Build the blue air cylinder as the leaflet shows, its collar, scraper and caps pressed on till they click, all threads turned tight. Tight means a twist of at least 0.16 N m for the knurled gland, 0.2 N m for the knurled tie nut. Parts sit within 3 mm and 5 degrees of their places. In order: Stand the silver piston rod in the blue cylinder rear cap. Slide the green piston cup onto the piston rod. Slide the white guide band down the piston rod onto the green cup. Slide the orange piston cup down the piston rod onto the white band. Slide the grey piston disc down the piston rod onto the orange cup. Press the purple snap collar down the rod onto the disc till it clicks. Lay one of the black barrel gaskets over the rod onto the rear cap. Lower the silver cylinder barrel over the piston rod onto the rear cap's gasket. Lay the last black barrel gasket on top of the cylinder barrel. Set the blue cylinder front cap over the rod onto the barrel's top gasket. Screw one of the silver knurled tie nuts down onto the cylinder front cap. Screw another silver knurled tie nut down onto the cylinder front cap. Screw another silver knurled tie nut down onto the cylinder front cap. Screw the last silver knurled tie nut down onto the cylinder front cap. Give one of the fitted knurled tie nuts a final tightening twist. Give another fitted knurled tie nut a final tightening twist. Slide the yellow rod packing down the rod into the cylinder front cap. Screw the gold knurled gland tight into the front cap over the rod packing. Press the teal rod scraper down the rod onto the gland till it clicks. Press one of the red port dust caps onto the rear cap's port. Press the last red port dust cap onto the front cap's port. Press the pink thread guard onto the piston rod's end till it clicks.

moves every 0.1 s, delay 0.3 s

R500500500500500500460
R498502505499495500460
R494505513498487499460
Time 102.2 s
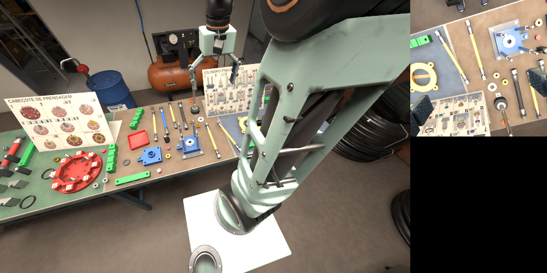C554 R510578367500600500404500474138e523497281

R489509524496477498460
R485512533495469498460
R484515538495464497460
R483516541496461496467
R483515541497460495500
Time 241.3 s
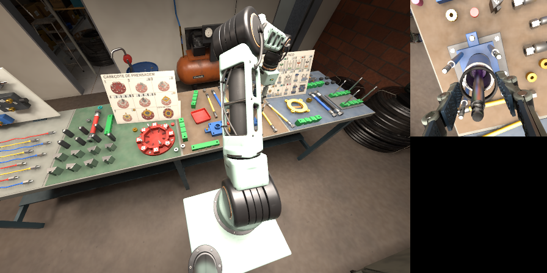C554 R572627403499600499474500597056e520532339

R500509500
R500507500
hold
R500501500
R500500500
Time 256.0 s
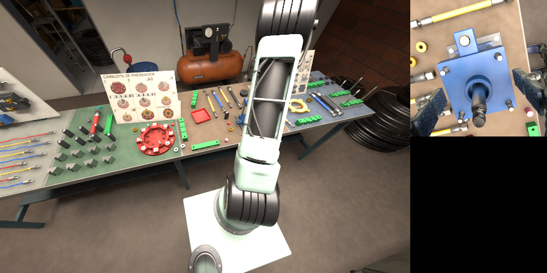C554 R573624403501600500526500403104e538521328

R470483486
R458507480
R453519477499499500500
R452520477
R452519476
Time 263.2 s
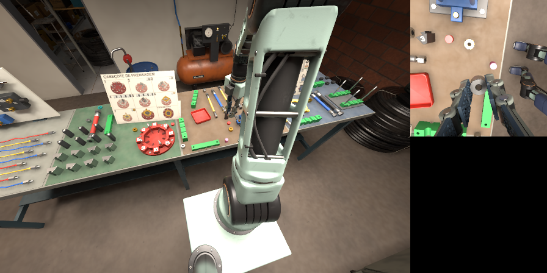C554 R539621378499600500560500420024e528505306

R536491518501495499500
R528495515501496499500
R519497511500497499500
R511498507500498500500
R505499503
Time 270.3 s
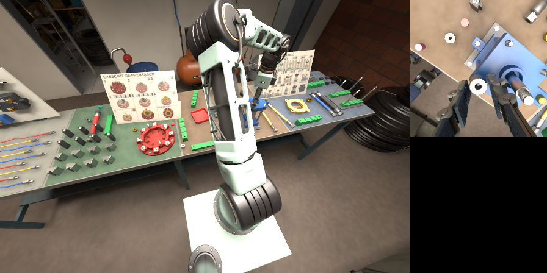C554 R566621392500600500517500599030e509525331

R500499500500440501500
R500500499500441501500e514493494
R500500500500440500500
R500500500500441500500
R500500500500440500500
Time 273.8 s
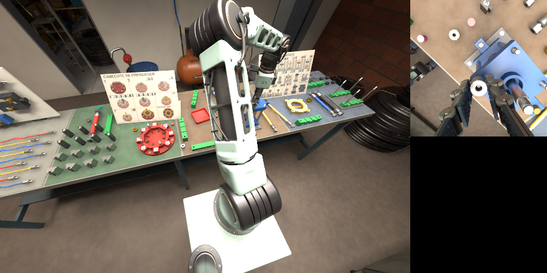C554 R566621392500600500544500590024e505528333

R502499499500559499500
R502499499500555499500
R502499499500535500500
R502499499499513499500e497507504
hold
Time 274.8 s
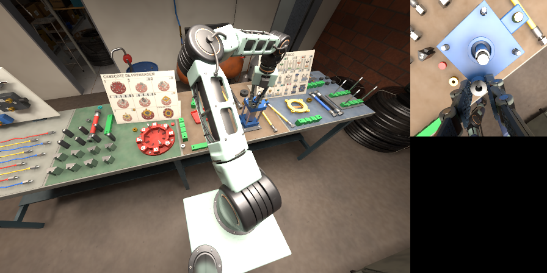C554 R566621392500600500599500485024e499537337

R499500500500441500500
R500500500500441500500
R500500500500440500500e514486492
R500500500499441500500
R499500500499440500500
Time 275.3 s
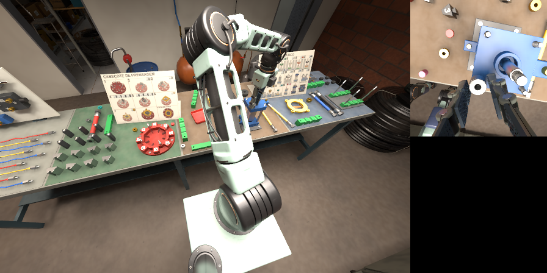C554 R566621392500600500558500581030e506527332

R500500500500441501500
R500500500500441501500e515489492
R500499500500441500500
R499500500500440500500
R500500500500441501500
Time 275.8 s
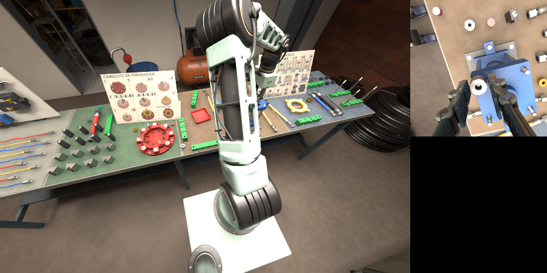C554 R566621392500600500454500589030e514521328

R501500500500440501500e515493494
R500500500500442500500
R499500500500442500500
R500500500500441500500
R501499500500440500500
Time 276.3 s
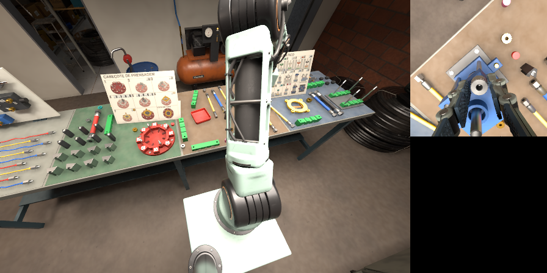C554 R566621392500600500400500497030e522517324

R500500500500440500500
R499500500500441500500e511498495
R500500500500441501500
R500500500500441501500
R500499500500449500484
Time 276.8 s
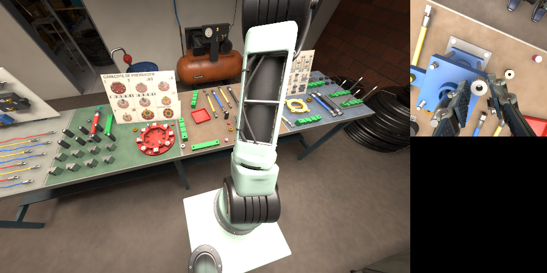C554 R566621392501600500458500409030e530514321

R500500500500490500500
R500500500500534500500
R500501500500556500500e485502506
R500501500500560499500
R500500500500561499500
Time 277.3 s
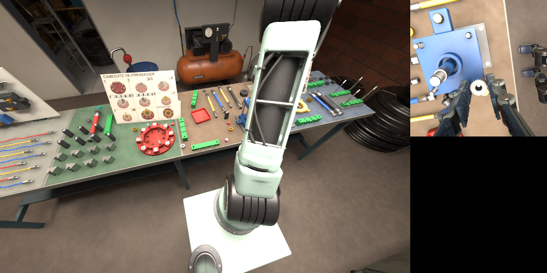C554 R566621392500600500519500402025e534513320

R500500500500560500500
R500500500500560500500
R500500500500559499500e484506507
R500500500500559499500
R501500500500560500500
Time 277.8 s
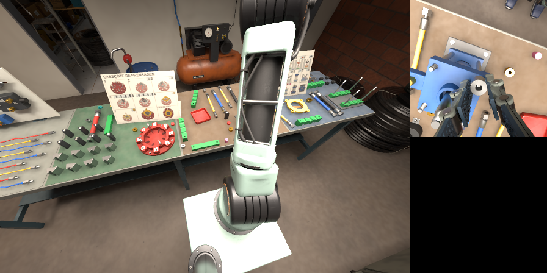C554 R566621392500600500420500440024e526515323

R501500500500559500500e483508508
R501500500500559499500
R501500500500560499500
R501500500500560499500
R501500500499560499500
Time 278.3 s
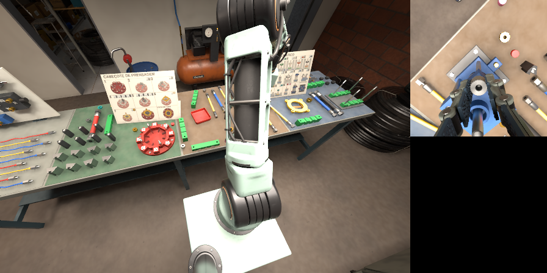C554 R566621392500600500411500545024e517519326

R501500500499559499500e482514510
R502500500500560499500
R502500500500559499500
R502500500499560499500e483517511
R502500500499560499500
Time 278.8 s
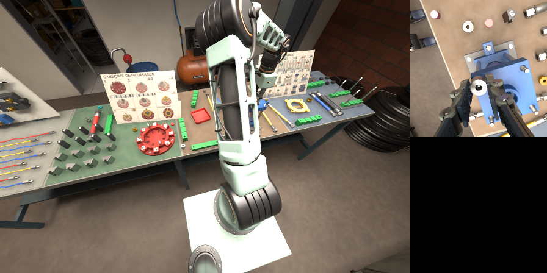C554 R566621392500600500500500600024e509525331

R502500500499559499500
R502500499500559499500e486519509
R502500499500559499500
R502500499500555499500
R502500499500536499500
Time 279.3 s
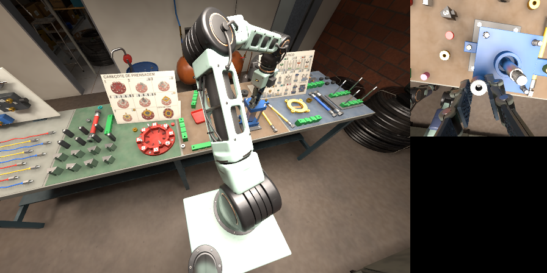C554 R566621392500600500590500544024e501534336

hold
hold
hold
R502500499499475500510e503495498
R502500499499450500506
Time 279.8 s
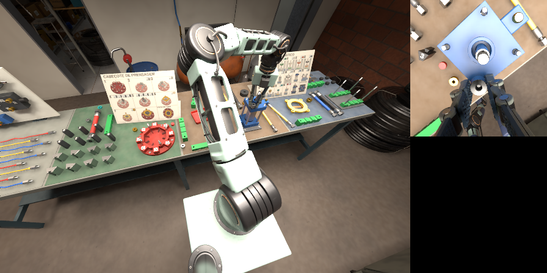C554 R566621392500600501598500481024e498538338

R501500499500440500500
R499500500500441500500e510484490
R499500500500440500500
R500500500500441500500
R500499500500440500500e513484491
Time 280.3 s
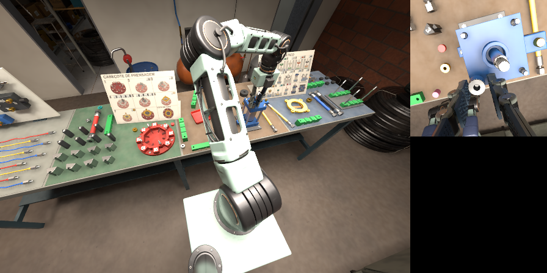C554 R566621392500600500588500548030e503532335

R500500499500441500500
R499501500500441500500
R500500500500441501500
R500499500500440501500e515490493
R500499500500440500500
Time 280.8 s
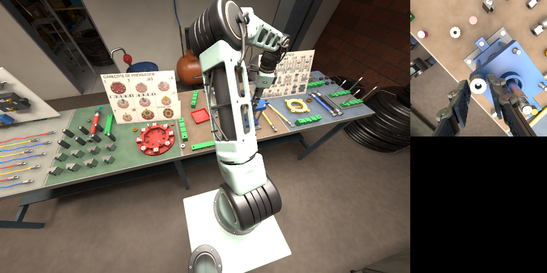C554 R566622392500600500496500600030e511523330

R499500500500440500500
R500500500500441500500
R501500500500440500500
R500500500500441500500
R500499500500442500500e513496495
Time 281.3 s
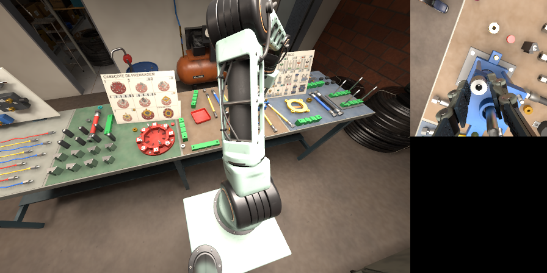C554 R566621392500600500409500541030e519518325

R500500500499441500500
R499500500500440500500
R500500500500442501500
R500500500500442501500
R500500501500441500500
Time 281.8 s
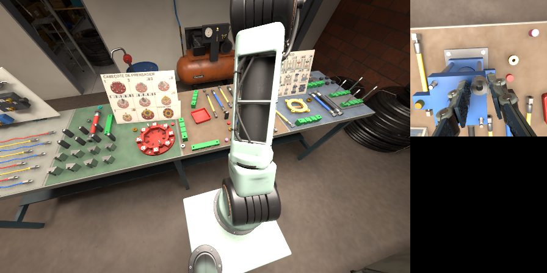C554 R566621392501600500424500435030e527515322

R500500500500440500500e510497496
R500499500500448500484
R499500500500490500500
R500500500500534500500
R500500500500556500500
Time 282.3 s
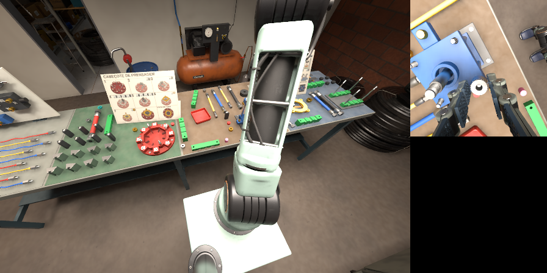C554 R566621392500600500522500402030e534513320

R500500500500560500500
R500500500500560500500
R500500500500560500500e483505506
R500500500500559499500
R500500500500560499500
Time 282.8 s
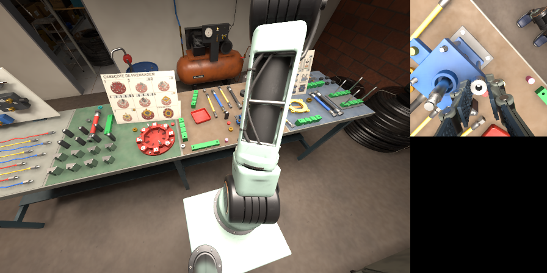C554 R566621392500600500454500411024e529514322

R500500500500559499500
R500500500500559499500
R501500500500560499500e483508508
R501500500500558499500
R501500500500560499500
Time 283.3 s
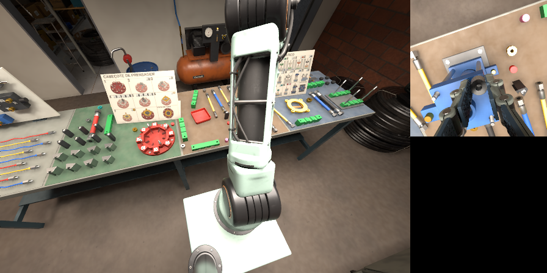C554 R566621392500600500400500502024e521517325

R501500500500560499500
R501500500499560499500e481513510
R501500500499560499500
R502500500499560499500
R502500500499559499500e483516510
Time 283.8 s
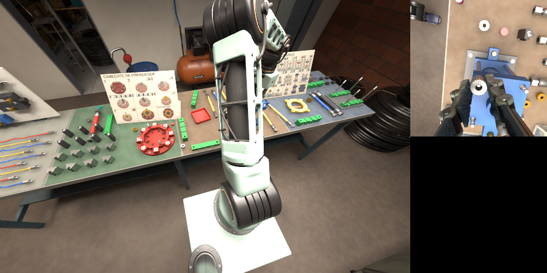C554 R566621392500600501457499590024e512522329

R502500500499559499500
R502500500499559499500
R502500500499560499500e485518510
R502500499499559499500
R502500499500559499500e487519510
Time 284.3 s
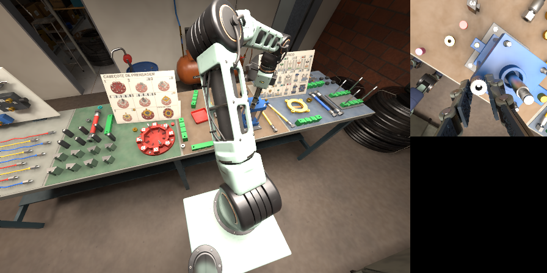C554 R566621392500600501562500578024e504530334

R502499499500556499500
R502499499500536499500
R502499499499512499500
hold
hold
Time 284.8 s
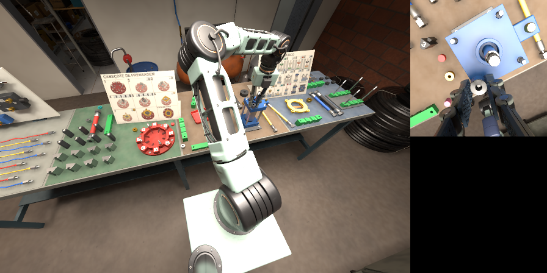C554 R566621392500600501599500485024e498538338

R502499499500475500510
R502499499500450500506e508486493
R501500499500440500500
R499501500500439500500
R499500500500440500500
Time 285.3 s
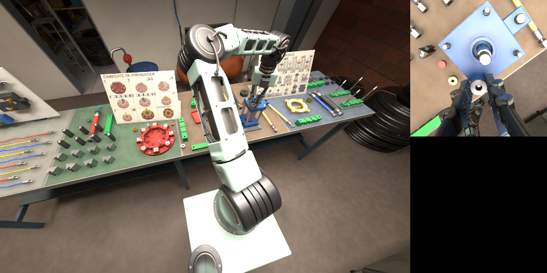C554 R566621392500600500600500505029e500535337

R500500499500440500500e512486492
R499500500500440500500
R499500500499441500500
R500499500500441500500
R500500500500440500500
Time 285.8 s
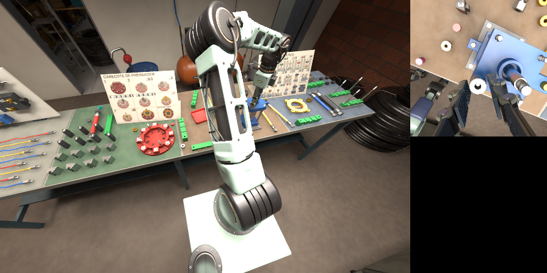C554 R566621392500600500539500592030e507527332

R500500500500440500500e515489492
R500500500500441501500
R500500500500441501500
R500499500500440500500
R500499500500441500500e513494494
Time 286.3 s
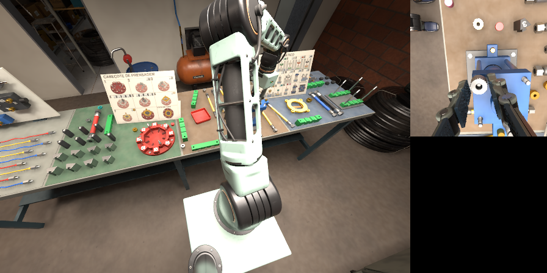C554 R566621392501600500435500576030e516520327

R500500500500442500500
R500500500500440500500
R500500500500441500500
R500500500500442500500
R500500500500442500500
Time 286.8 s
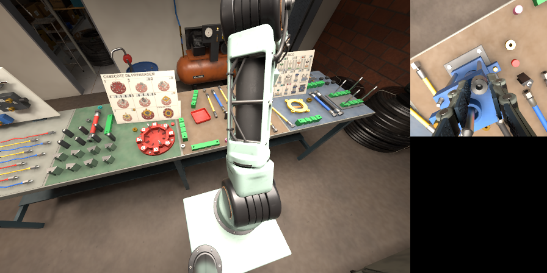C554 R566621392500600500403500475030e524516323

R500500500500440500500e512497496
R500500500499439500500
R499500501499441501500
R500500500500450501484
R500500499501491500500
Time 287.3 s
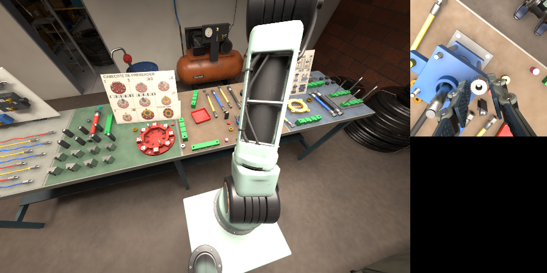C554 R566621392501600500480500402030e531514321

R500500499500534500500
R500500500500556500500e485503506
R500500500500560500500
R500500500500560499500
R500500500500560499500
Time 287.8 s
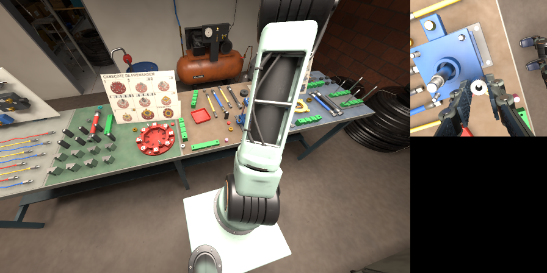C554 R566621392500600500497500400024e532514320

R500500500500560500500
R500500500500560500500
R500500500500559499500e482507508
R500499501500560499500
R501499501500559500500
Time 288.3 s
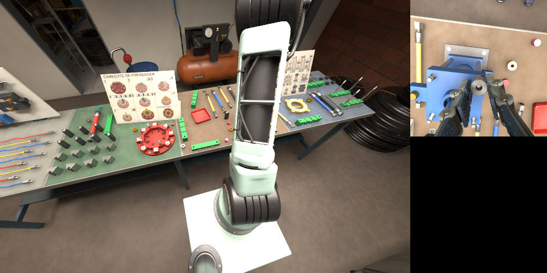C554 R566621392500600500409500459024e524516323

R501499501500559499500
R501499500500560499500e482510509
R501499500500560499500
R501499500500560499500
R502499500499559499500
